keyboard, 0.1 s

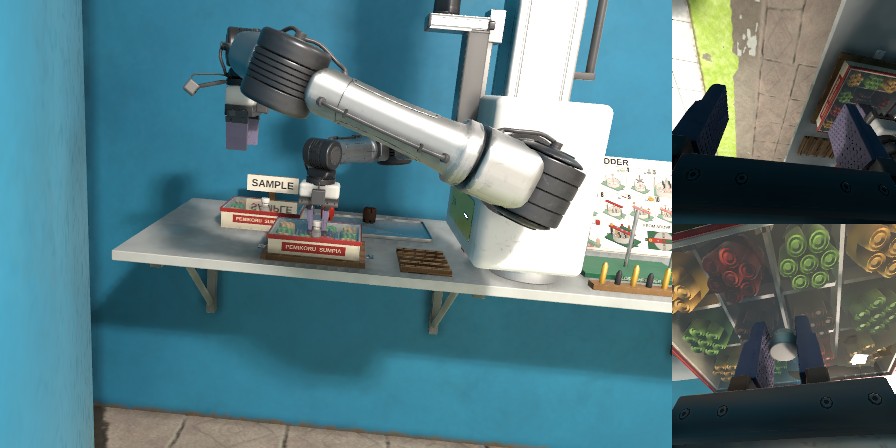R -18 333 1310, 0 100 0, 100 0 -5, 23. L -173 120 1077, 0 100 0, 4 0 100, 94. Base. Camera 407, 2 24 97, 100 -8 0

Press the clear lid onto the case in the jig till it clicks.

R> x23
